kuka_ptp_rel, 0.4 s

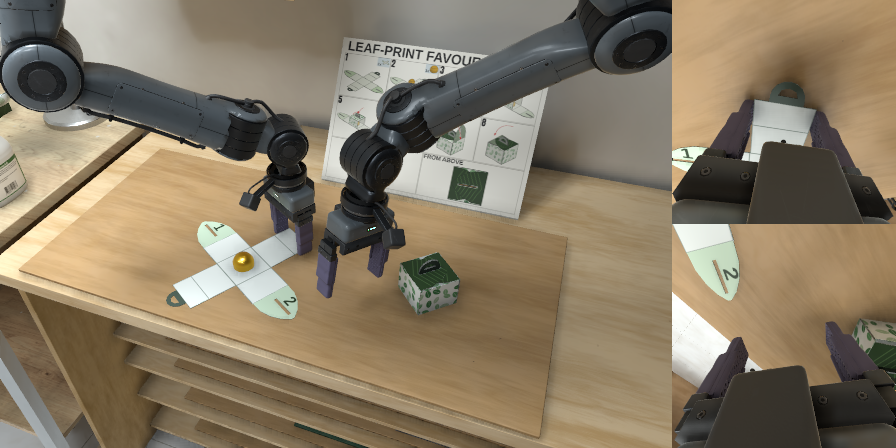R joints 32 30 -112 101 -38 -47 86, 76 -94 81, -15 9 -98, 83 -53 -18, 94. L joints -11 14 -49 82 -2 -65 19, 199 64 23, 0 0 -100, -54 -84 0, 69. Torso joints 764. Base. Camera -541 -305 724, 72 27 -63, 34 -94 -2

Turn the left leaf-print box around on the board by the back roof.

R: PTP_REL {A1 -0.10, A2 -0.14, A3 0.00, A4 -0.07, A5 0.03, A6 -0.04, A7 0.03}
R: GRIP(94.0)
L: PTP_REL {A1 -0.70, A2 2.58, A3 -2.37, A4 1.70, A5 2.67, A6 4.69, A7 0.41}
L: GRIP(60.9)
